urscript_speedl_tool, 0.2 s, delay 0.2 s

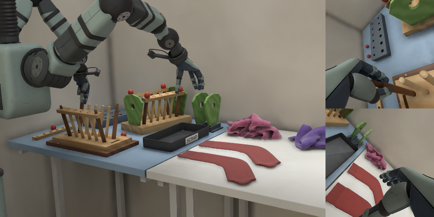R 73 279 1591, -1 100 -1, 72 1 70, 81, tips 13 -10 103, 18 89 104, 3 90 105, -11 90 102. L -347 371 1920, -16 97 -17, -8 -19 -98, 8, tips 13 -26 104, 20 -46 106, 5 -48 106, -8 -36 47. Base. Camera 531, -1 21 98, 100 4 0

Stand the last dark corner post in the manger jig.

speedl(in_tool([0.000, 0.000, 0.000, 0.00, 0.00, 0.00]), a=5) # right
rq_move(0) # right
set_thumb([0.000, 0.000, 0.000]) # right
set_index([0.000, 0.000, 0.000]) # right
set_middle([0.000, 0.000, 0.000]) # right
set_ring([0.000, 0.000, 0.000]) # right
speedl(in_tool([-0.002, -0.001, 0.024, 0.00, 0.00, 0.00]), a=5) # left
rq_move(255) # left
set_thumb([0.000, 0.000, 0.000]) # left
set_index([0.000, 0.000, 0.000]) # left
set_middle([0.000, 0.000, 0.000]) # left
set_ring([0.000, 0.000, 0.000]) # left
set_base([0.000, 0.000, 0.00])
